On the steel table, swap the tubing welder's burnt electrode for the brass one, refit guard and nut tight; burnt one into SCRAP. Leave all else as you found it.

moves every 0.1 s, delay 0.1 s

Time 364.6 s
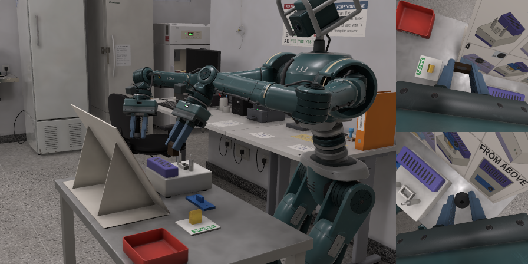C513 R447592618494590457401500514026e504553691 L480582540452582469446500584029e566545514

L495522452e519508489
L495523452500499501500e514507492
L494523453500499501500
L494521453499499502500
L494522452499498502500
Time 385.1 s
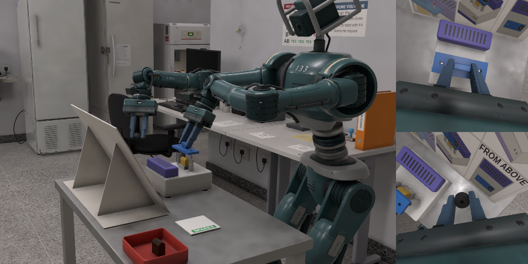C513 R447592618494590457401500514026e504552691 L487594600455585474450500586031e541550544

L500505500
L500505500
L500505500
L500505500
L500505500
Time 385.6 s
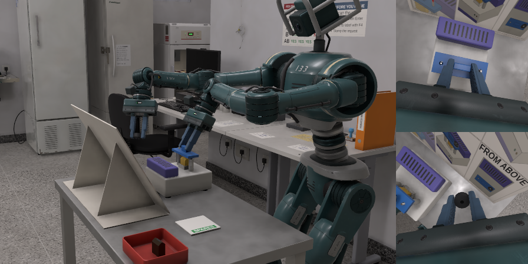C513 R447592618494590457401500514026e504552691 L487597600455585474450500587031e541552544

L500505500
hold
hold
hold
R502500500500498500500 L500500500500500500513
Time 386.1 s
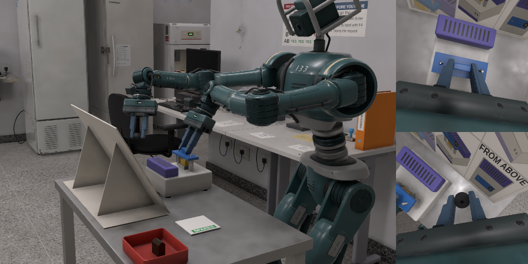C513 R447592618494590457401500514026e504552691 L487599600455585474450500586031e541553544

R505500499501495501500 L500499500
R508499498503491502500 L500491500
R510499498504488502500 L500482499
R513499497504486502500 L503479490
R515499497504484503500 L506481479500501500540
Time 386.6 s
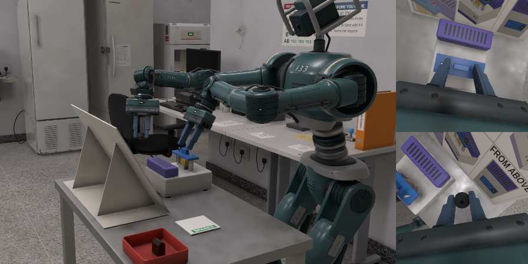C513 R451591617498592460400497496026e504552690 L487593598455585474450500587044e542550543

R515499496505482503500 L509484466500501500540
R515499496505482503500 L512486456500502499540
R515499497505483503500 L513490451500503499540
R515499497505483503500 L513492450501505498539
R515499497505482503500 L514494449501506498500
